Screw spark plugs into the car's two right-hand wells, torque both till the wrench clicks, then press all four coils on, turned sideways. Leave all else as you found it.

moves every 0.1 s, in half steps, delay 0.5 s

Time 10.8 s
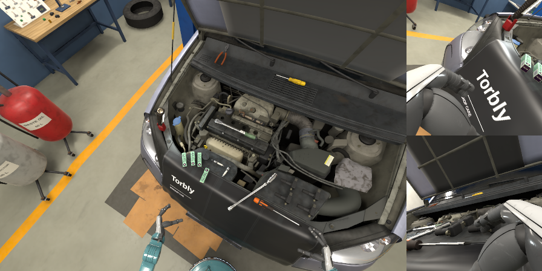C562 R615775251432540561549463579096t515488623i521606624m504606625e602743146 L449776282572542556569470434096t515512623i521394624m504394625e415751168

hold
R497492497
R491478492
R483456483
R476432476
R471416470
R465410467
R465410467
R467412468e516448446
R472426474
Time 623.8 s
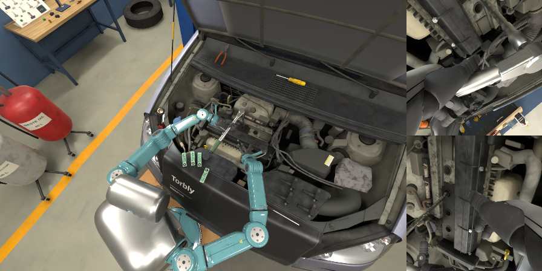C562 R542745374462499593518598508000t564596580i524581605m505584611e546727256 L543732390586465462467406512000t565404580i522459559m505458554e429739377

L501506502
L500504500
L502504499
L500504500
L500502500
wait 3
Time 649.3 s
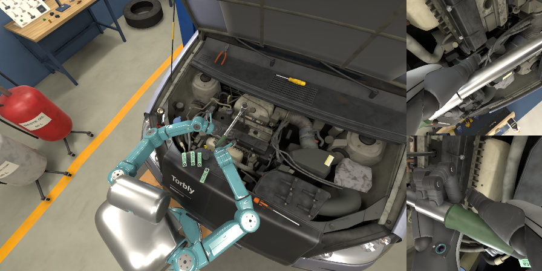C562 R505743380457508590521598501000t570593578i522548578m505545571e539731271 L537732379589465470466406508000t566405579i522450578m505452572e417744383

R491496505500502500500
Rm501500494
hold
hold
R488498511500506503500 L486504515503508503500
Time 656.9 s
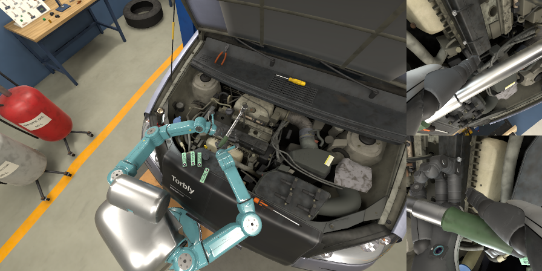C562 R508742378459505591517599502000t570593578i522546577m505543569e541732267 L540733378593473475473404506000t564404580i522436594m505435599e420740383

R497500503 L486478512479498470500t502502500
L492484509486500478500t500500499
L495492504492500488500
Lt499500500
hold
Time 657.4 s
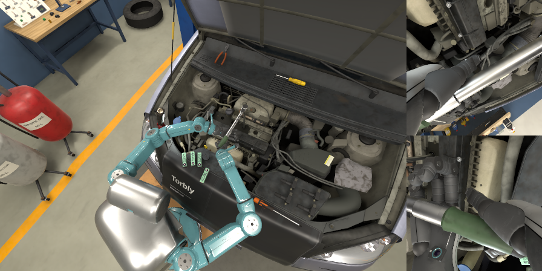C562 R508742378459505591517599502000t570593578i522546577m505543570e541732267 L539730380588460475462408512000t564404580i522436594m505435599e418745382

hold
Lt499500501
hold
hold
L500498500t501500501i500506493m500506493
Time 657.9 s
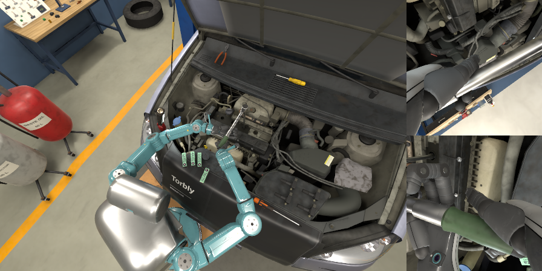C562 R508742378459505591517599502000t570593578i522546577m505543570e541732267 L537727382581444481448418522000t563404579i522436594m505435599e417753380

Li500507490m500508489
Li500507490m500507489
Lt499500500i500506490m501507489
Li501506489m501507488
Li500499501m500507488
Li500499502m499505490
Li500500499m500500499
Li500501497m500500498
Li500502496m500500497
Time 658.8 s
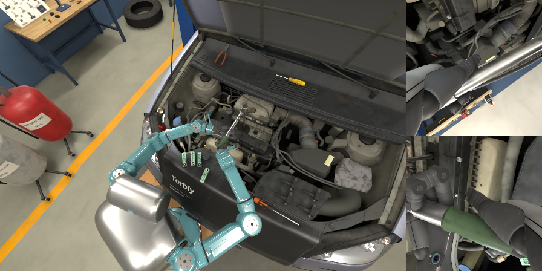C562 R508742378459505591517599502000t570593578i522546577m505543570e541732267 L537726382581444481448418522000t564404580i522446581m506446584e417753380

Li500502495m500500496
Li500502494m500500495
Lm500500495
Li500502494m500500494
Lm500500494
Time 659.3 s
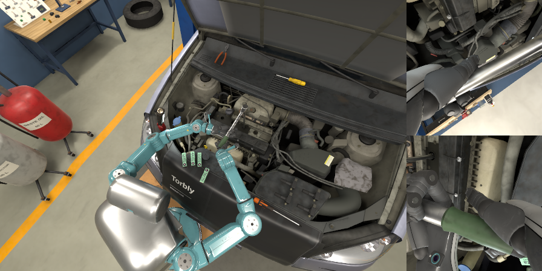C562 R508742378459505591517599502000t570593578i522546577m505543570e541732267 L537726382581444481448418522000t563403579i522447580m505451574e417753380

L500500500i500502494m500500494
L502500499m500500494
Li500501494m500500494
L503500497i500501494m500499494
Li500501494m500499494
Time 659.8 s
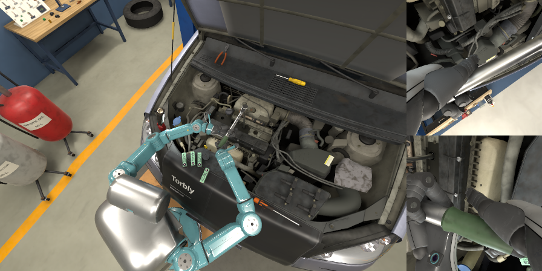C562 R508742378459505591517599502000t570593578i522546577m505543570e541732267 L537726382581444482448418522000t563403578i522450576m505452570e417753380

L503500497i500501494m500499494
Li500501494
Lm500499494
Li500501494
hold
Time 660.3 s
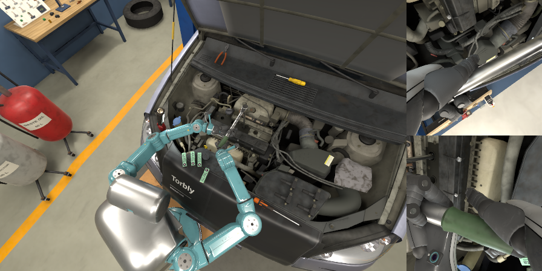C562 R508742378460505591517599502000t570593578i522546577m505543569e541732267 L537727382581444482448417522000t564403578i522453574m505455566e418752380

Li500500494m500499494
Li500500494
hold
Li501500494m500498494
hold
hold
Li500500494m500498494
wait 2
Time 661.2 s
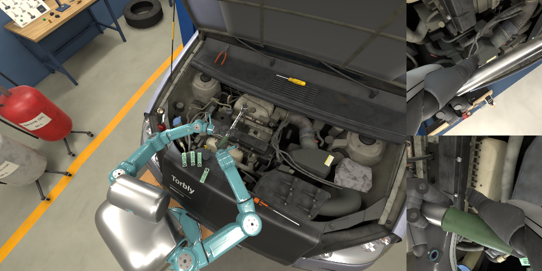C562 R508742378460505591517599502000t570593578i522546577m505543570e541732267 L538727382581445481448417522000t564404579i522457568m505459561e418752380

R500500500500500500500 Li500500494m500498494
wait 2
Li500499494m501497494
R498498501
Ri500501499m500501501 Li500499494
Ri500507509m500509518 Lm500497494
Ri500516516m500519529 Li500499494
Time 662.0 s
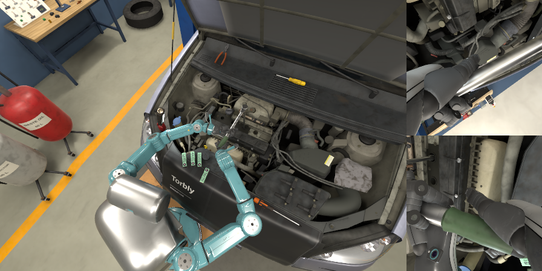C562 R508742378460505592518598502000t570593578i522546578m505543569e541732267 L538727381581445481448417522000t564404579i522459566m505460560e418752379

Rt498501501i500517516m500522527
Rt498501501m500516514
Rm500508505 Li500499495
hold
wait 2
Rt499500500 Li500498496
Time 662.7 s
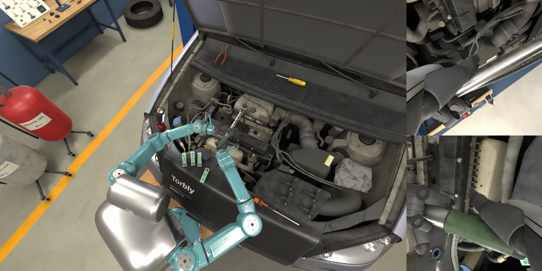C562 R508742378460505591517598503000t565595579i522560593m505559597e541732267 L538727381581444481448417522000t564404579i522461563m505461557e418753379

hold
Rt499500500
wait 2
R497502503496496495500
R497500500492492494500
R499498496487486488500
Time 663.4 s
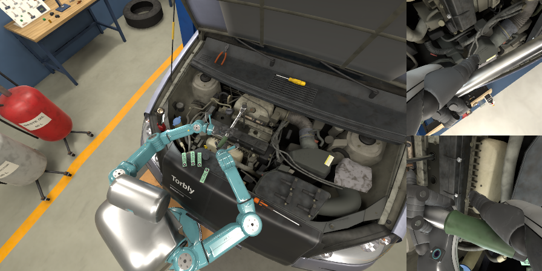C562 R508742378460505591517599502000t564596580i522565596m505567602e541732267 L538727381580444481448418523000t564404579i522461562m505462556e418753379

R502494493483484480500t501500500
R503490495482486476500
R500488497482488476500
R500488500486494481500
R500490503489498488500
R500494503495500494500
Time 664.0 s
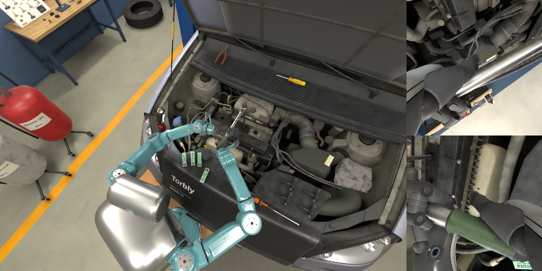C562 R508742377454513588523597498000t563596580i522565596m505567602e541730268 L538727381581444481448418523000t564404579i522461562m505462556e418753379

Rt500499500
hold
hold
hold
R498500504500506500500i500492490m500491489
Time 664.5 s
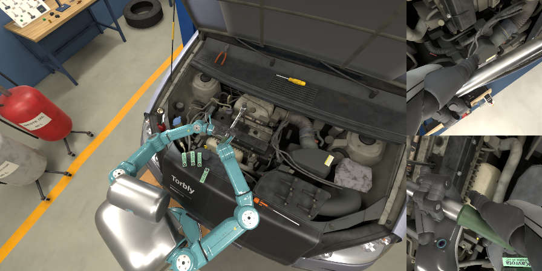C562 R508740377451531582539591488000t564596580i522565596m505567602e538722273 L538727381580443482447418523000t564404579i522461562m505462556e418753379

R500500506500510500500
R497498505500512500500i500495494m500492489
R500496506503512500500i500502502m500494489
R500496506503512500500m500494488
R498498507501512502500m500494488
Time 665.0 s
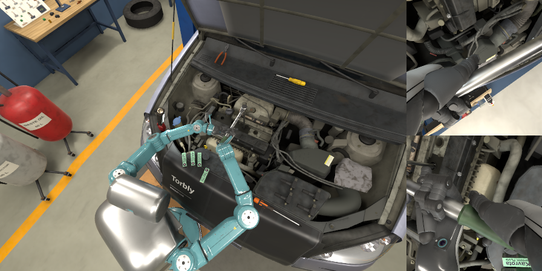C562 R508740377452531582539591488000t564595579i522565596m505567601e537721273 L538727381580443482448418523000t564404579i522461562m505462556e418753379

R497498505500508500500t500501500i501498498m500500499
R495498504t498501500i500497497m500499498
Rt497502500i500496496m500499497
Rt495502499i500495495m500498495
Rt495502499i500494493m500498494
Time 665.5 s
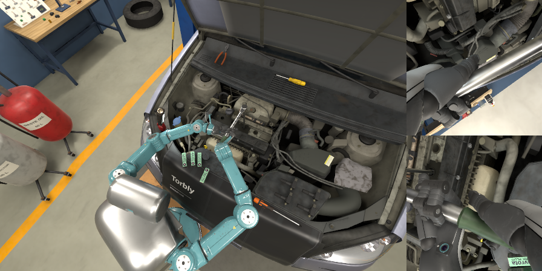C562 R509740378459531586537592485000t564595580i522562593m505553583e537720274 L538727382581444481448418522000t564404579i522461562m505462556e418753379

Rt495502499m500498494
Rt496502499m500498494
Rt496502499i501495494m500498493
hold
Rm500498493
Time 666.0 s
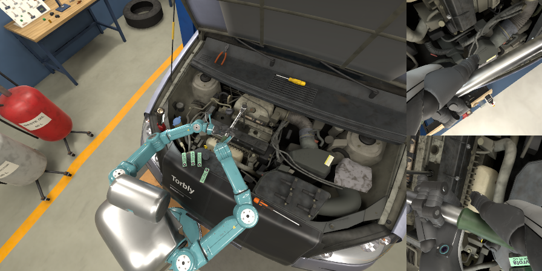C562 R509740378460531586537592484000t560597579i522560592m505551581e537720274 L537727382581444481448418522000t564404579i522461562m505462556e418753379

hold
Rm500499493
Ri497496494m500499493
Rm500499493
Rm500499493
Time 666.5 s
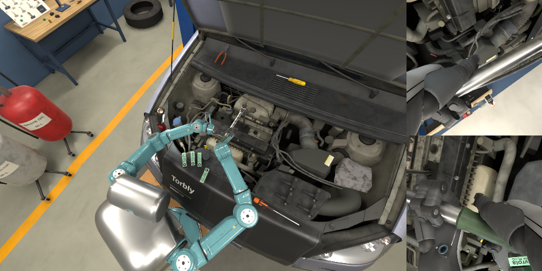C562 R509740378460532586537591483000t555600578i525558591m505548579e537720275 L538727382581444481448417522000t564404579i522461562m505462556e418753380

Rm500499493
hold
Ri498496494m500499493
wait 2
R492494507503508500500i501496494m500499493 L494502500500504500500
R488494511501512502500i501496494m500499492 L489502502501510502500
R485492513501512502500 L486502505501514502500
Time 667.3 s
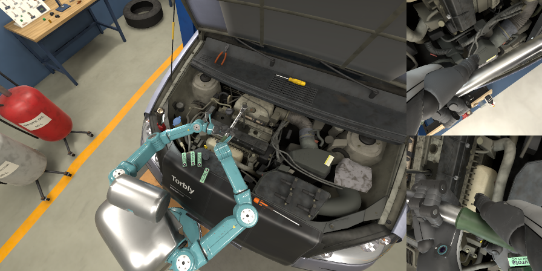C562 R509741378460532586537591483000t554600578i524556590m505545577e537720275 L538727382581444481448417522000t564404579i522461562m505462556e418752380

R486492515501512502500 L486502505500514500500
R491492511i500496494 L488502505
hold
hold
Li500498497
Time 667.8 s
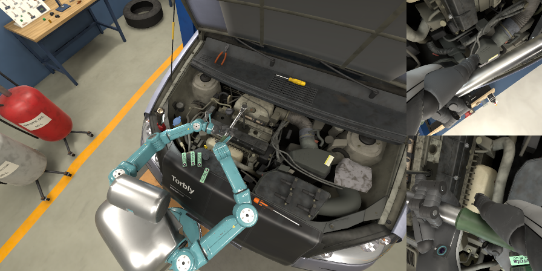C562 R508741379462532587536592482000t554600578i521555589m505544577e536720275 L537727382581445478450417524000t564404579i522461562m505462556e418753379

L493502504501502502500
hold
hold
R489490512501510502500 L490502506501506502500
R485490516501514502500 L484504509501512502500
